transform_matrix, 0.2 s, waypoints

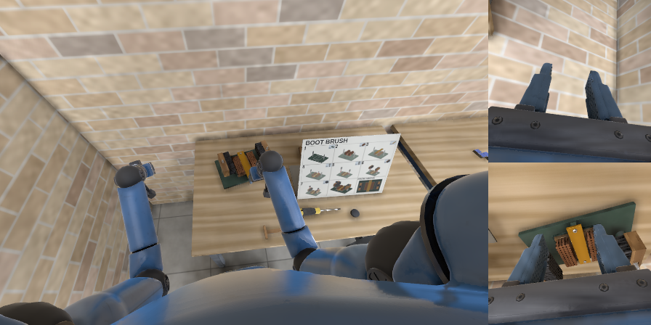R 493 -154 147, 29 5 -96, -8 100 3, 60. L 602 311 181, 63 15 -76, -24 97 -1, 46. Base. Head -11 56. Camera 100 -14 879, 55 -11 -83, -19 -98 0
right matrix: -0.955 -0.076 0.287 0.493 -0.065 0.997 0.049 -0.154 -0.289 0.029 -0.957 0.147; gripper: 0.060
left matrix: -0.741 -0.239 0.628 0.602 -0.187 0.971 0.150 0.311 -0.646 -0.006 -0.764 0.181; gripper: 0.046
base: 0.000 0.000 0.000
head: -0.193 0.977

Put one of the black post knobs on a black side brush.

right matrix: -0.982 -0.047 0.181 0.453 -0.043 0.999 0.029 -0.195 -0.182 0.021 -0.983 0.133
left matrix: -0.742 -0.240 0.626 0.602 -0.188 0.971 0.150 0.311 -0.644 -0.007 -0.765 0.181
head: -0.191 0.977
